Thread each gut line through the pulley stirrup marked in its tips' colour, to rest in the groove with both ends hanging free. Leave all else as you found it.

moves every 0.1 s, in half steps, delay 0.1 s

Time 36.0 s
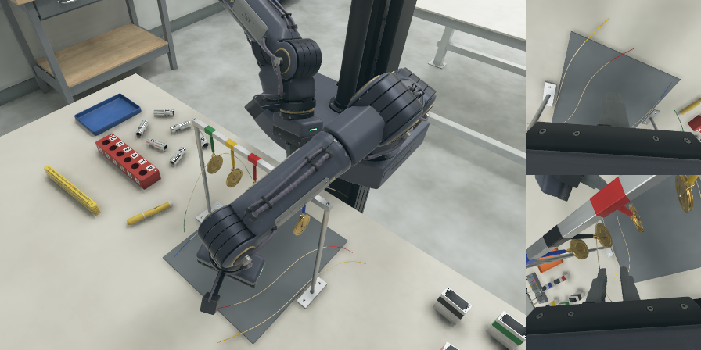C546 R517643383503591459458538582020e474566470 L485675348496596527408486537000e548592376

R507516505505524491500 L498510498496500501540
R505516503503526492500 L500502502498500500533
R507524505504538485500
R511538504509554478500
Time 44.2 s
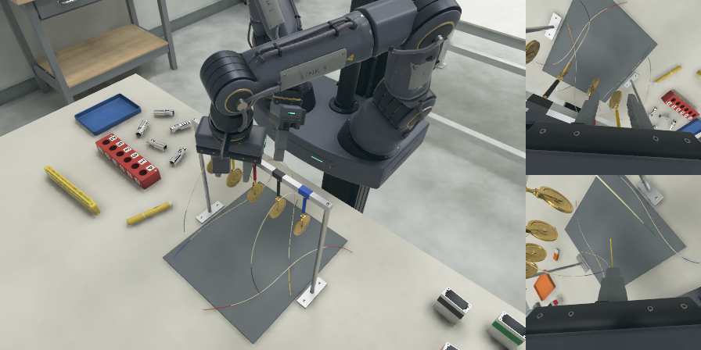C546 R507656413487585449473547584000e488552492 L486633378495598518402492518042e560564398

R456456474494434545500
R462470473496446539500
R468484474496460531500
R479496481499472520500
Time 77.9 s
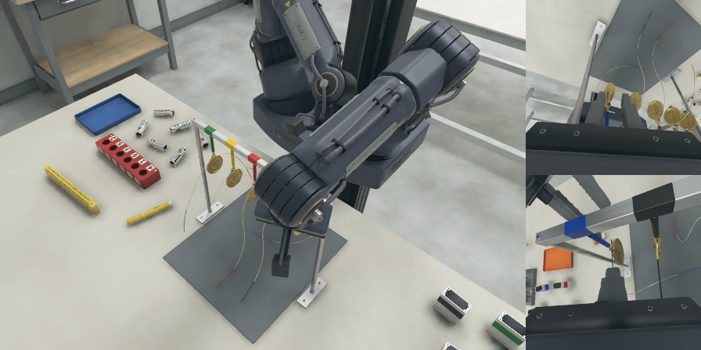C546 R525646366490579440429536561000e501562464 L515643356510589544405496531024e565575383

R492496499512490496500 L503504510
R496498501 L501502506
hold
R500498502
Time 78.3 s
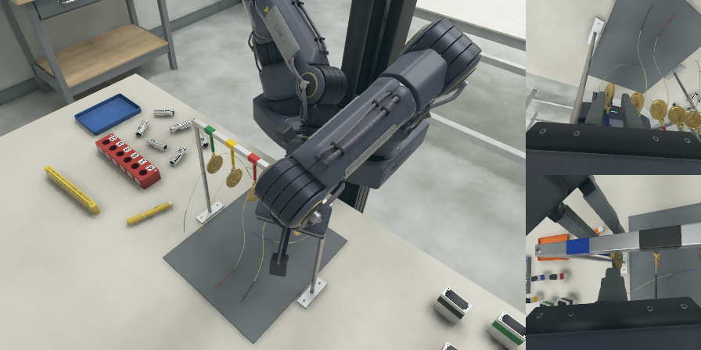C546 R523645365496585447426533558000e494564461 L515644357511589545406495533024e566574383

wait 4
R499498504
hold
hold
hold
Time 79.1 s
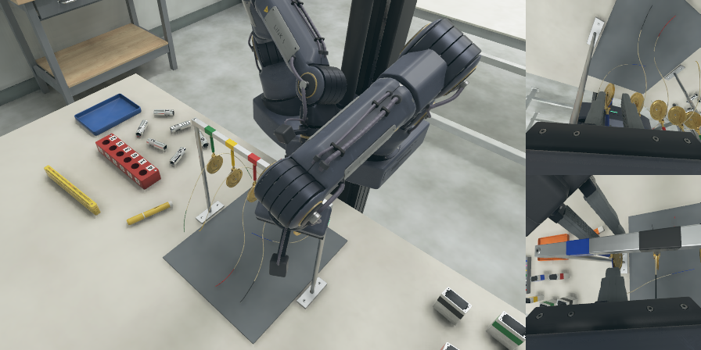C546 R523645365496584447426533558000e494564462 L515644357511589545406495533024e566574383

L502498502500502500500
L504498501500502502476
hold
L501498504
hold
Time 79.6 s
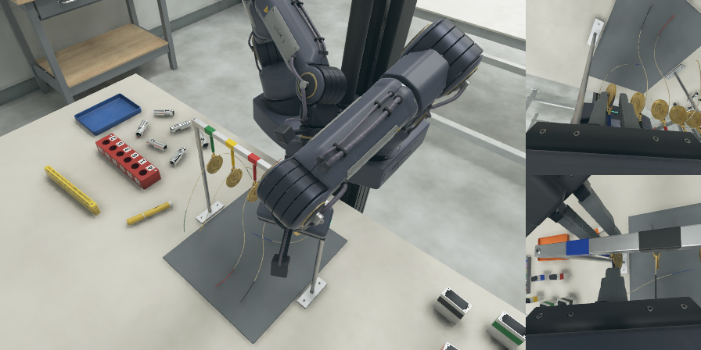C546 R523645365496584447426533558000e494564462 L516644357510589545406494534010e566574382

hold
hold
R501498504500498500520
hold
hold
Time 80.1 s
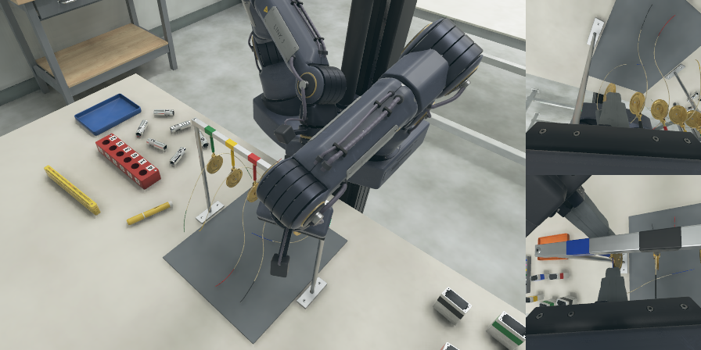C546 R523645366496585447425533558000e494564462 L516644357510589545406494534000e566574382

hold
hold
hold
L498498502
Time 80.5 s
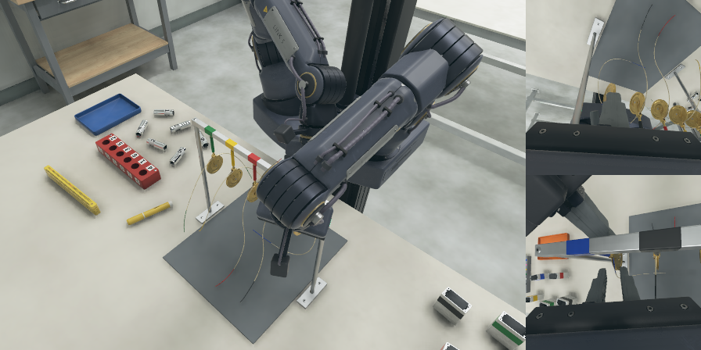C546 R523645366496585447425533558020e493564462 L516644357510589545406494534000e566574382

R501492508 L493502497498500500500
R502484512498500502500 L486508490496500503500
R505474520 L477514479495498507500
R505468523499498504500 L467520470491498509500
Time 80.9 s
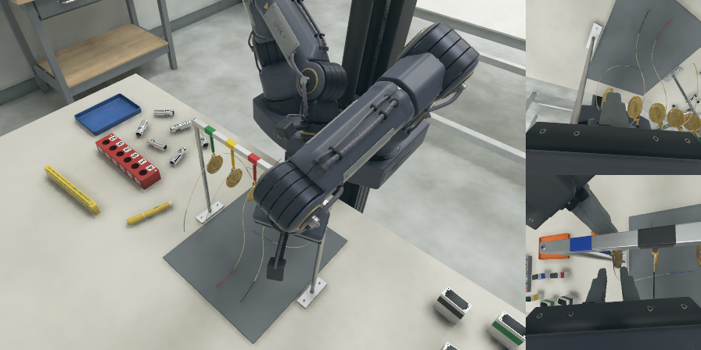C546 R524643367496584446425533557020e494564463 L514646355509590543406493534000e565575382

R506466527 L460532463489498510500
R502468528498498502500 L456540462489498510500
R494472531498498502500 L460552463489498510500
R487476532500496502500 L465560467487498510500
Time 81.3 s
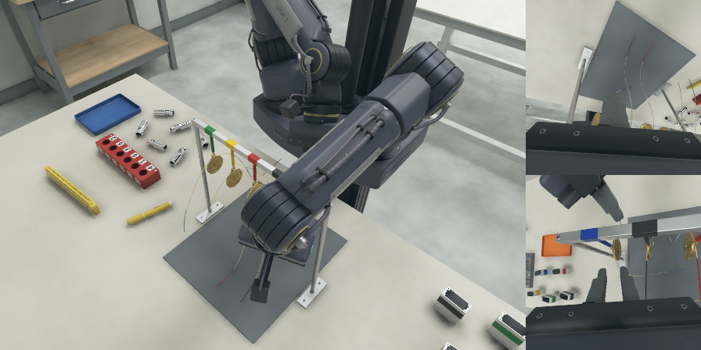C546 R524637372495583445423532556020e493560468 L505653347503593537406489533000e560581378

R479482533 L469564470487498508500
R475490534502496500500 L472564474489500506500
R470494533504496499500 L477558479491500505500
R470496531504496499500 L479550483493500505500
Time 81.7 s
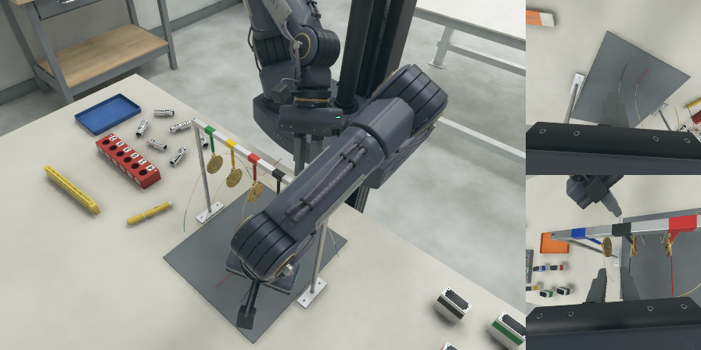C546 R520634378496584446422531554020e490557475 L499667340498595530407487533000e556588375

R470496531504496497500 L484538486492498503500
R470496533504496497500 L488530490494498503540
R468494531504498497500 L491516495496500503540
R470496531504496499500 L496510499498500500540
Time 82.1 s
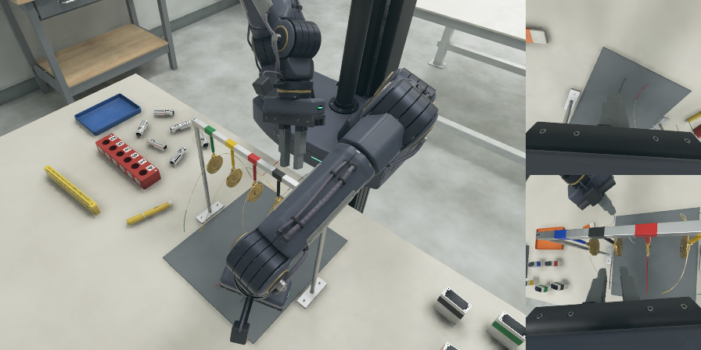C546 R513633384498585448421531553020e484556482 L496675337495596526407486533000e553593373

R470496531504496499500 L498504500498500500536
R470498531504496499500
R470504529504498497500
R471510524504498497500
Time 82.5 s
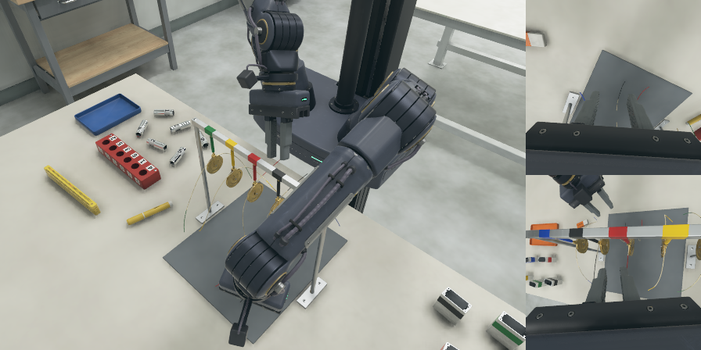C546 R507633390500587450420530551020e480556488 L495676336495597525407487533042e553594372

R480516513
R489518506
R496516501
R498510500 L498498498
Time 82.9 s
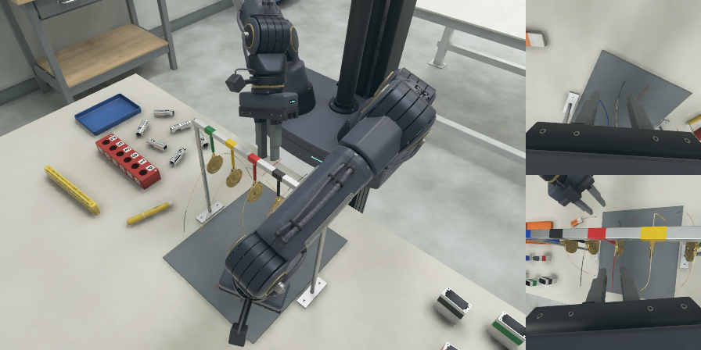C546 R503636392502588452420530551020e478556490 L495676336495597525407487533042e553594372

L487494482495500505500
L478486463488498512500
L486456458484496514500
L505424463482494517500e528454514
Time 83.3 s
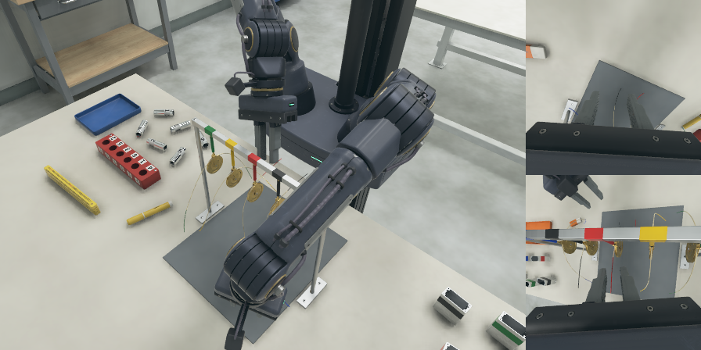C546 R503637392502588452420530551020e478556489 L492674331490597520407484533042e552595372

L525404480484492514500
L540394494488492512500
L545396502489494510500
L547394503489494510500
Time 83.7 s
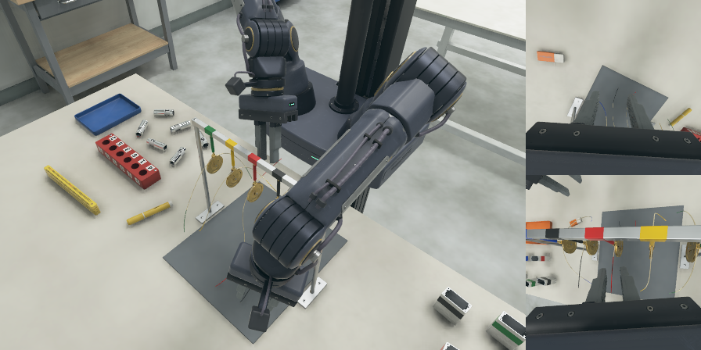C546 R503637392501588452419530551020e478556489 L498654327480598509407478531042e561582377

L547394503491494509500
L545396504491494509500
L545394504491492509500
L543398504491492509500
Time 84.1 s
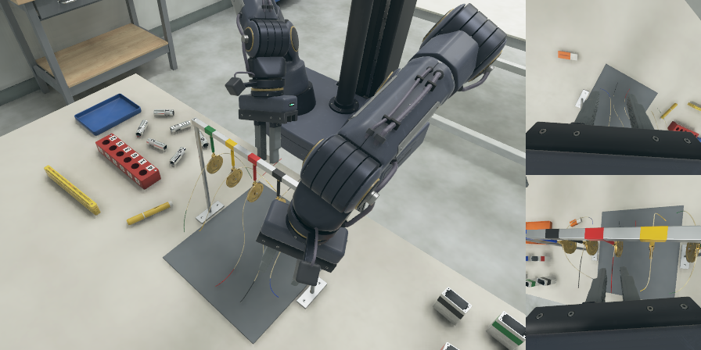C546 R503637392501588452420530551020e478556489 L508632327473596500408474528042e574570385

L537416503493496509500
L527438502495498507500
L515468504
L505486503
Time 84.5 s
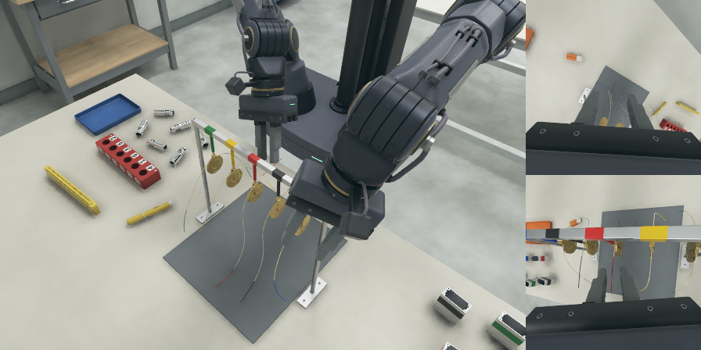C546 R503637392501588452420530551020e478556489 L515617327467594495408470526042e582564392

hold
hold
hold
hold
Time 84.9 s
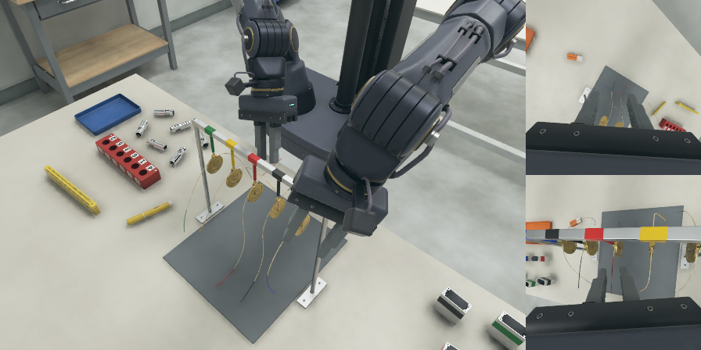C546 R503637392501588452420530551020e478556489 L515616327467594495408470526042e582564392

hold
hold
hold
hold
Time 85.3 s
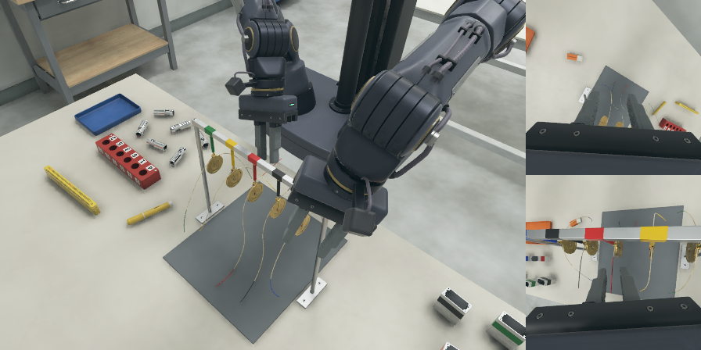C546 R503637392501588452420530551020e478556489 L515616327467594495408470526042e582564392

hold
hold
hold
hold
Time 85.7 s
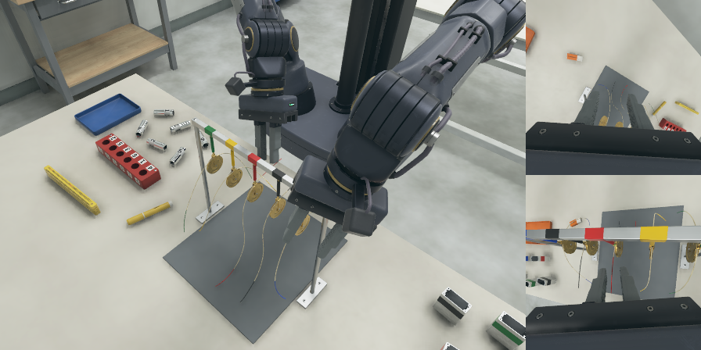C546 R503637392501588452420530551020e478556489 L515616327467594495408470526042e582564392

hold
hold
hold
hold
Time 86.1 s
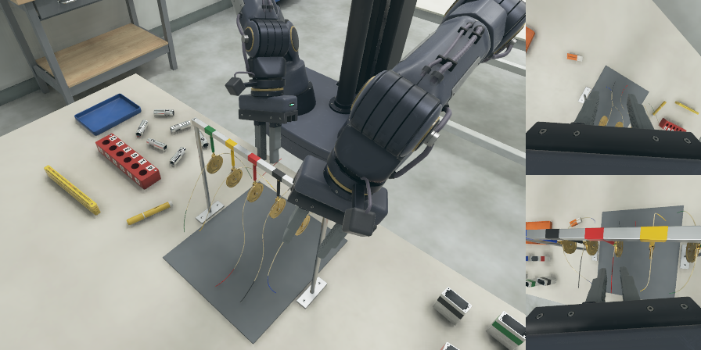C546 R503637392501588452420530551020e478556489 L515616327467594495408470526042e582564392

hold
hold
hold
hold
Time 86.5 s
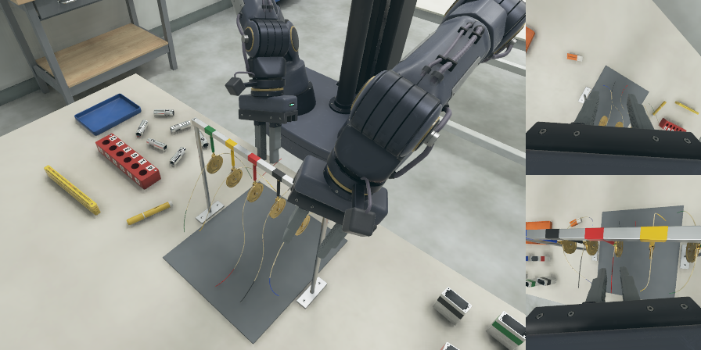C546 R503637392501588452420530551020e478556489 L515616327467594495408470526042e582564392

hold
hold
hold
R501510496
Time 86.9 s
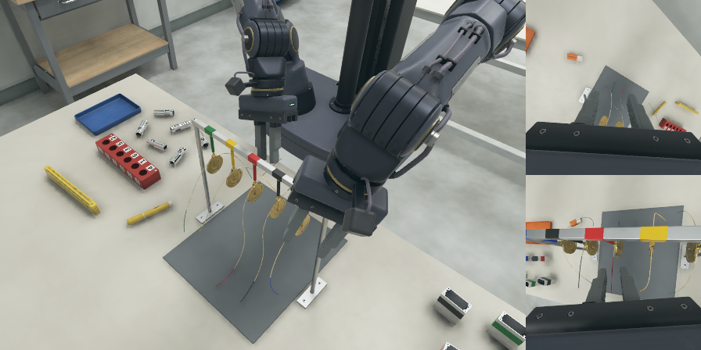C546 R503637392501588452420530551020e478556489 L515616327467594495408470526042e582564392

R501522490
R500528486
R502526488
R501516494
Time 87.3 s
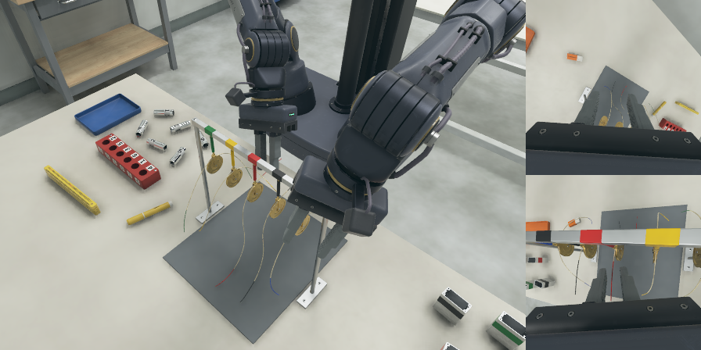C546 R503642389501588452420530551020e478557485 L515616327467594495408470526042e582564392

hold
hold
R500498502498500500480
R500498502
hold
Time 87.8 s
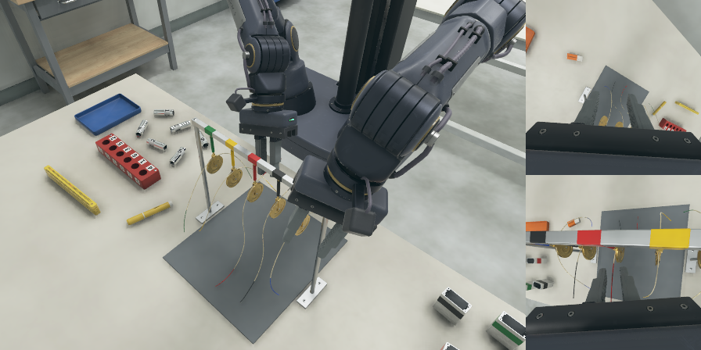C546 R503643388501587451419530551020e478558483 L515616327467594495408470526042e582564392

hold
hold
hold
hold
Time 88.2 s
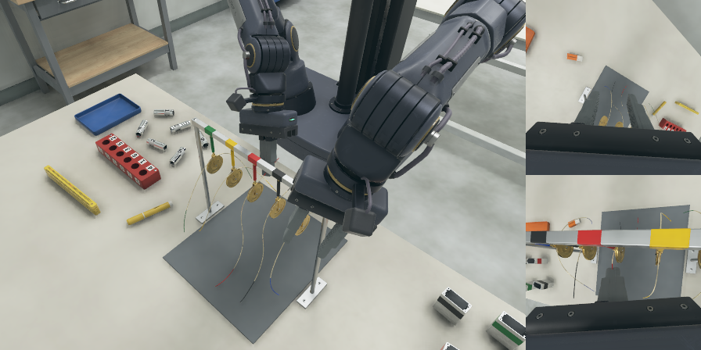C546 R503643388501587451419530551000e478558484 L515616327467594495408470526042e582564392

hold
R501500504
R505506509500500502500
R512516514498502502500
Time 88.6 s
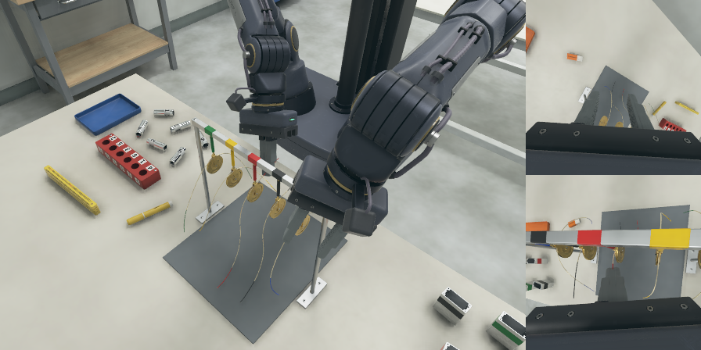C546 R503643388501587451419530551000e478558484 L515616327467594495408470526042e582564392

R522530523496502503500
R529542532495502505500
R531548534493504505500
R529552534492504503500
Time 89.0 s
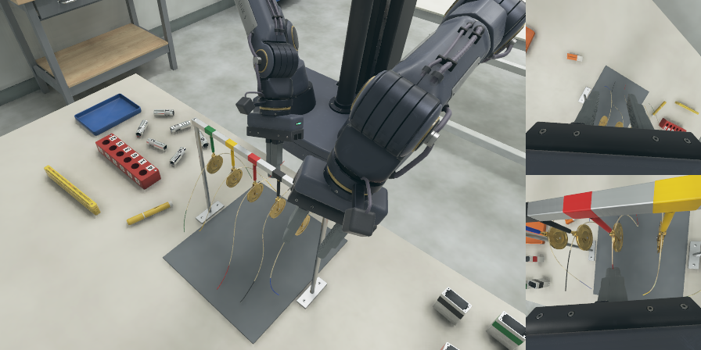C546 R507649392499586449419529552000e482557483 L515616327467594495408470526042e582564392

R524554529494502503500
R522556525495502505500e577494475
R519552521495504505500
R517544520494504503500
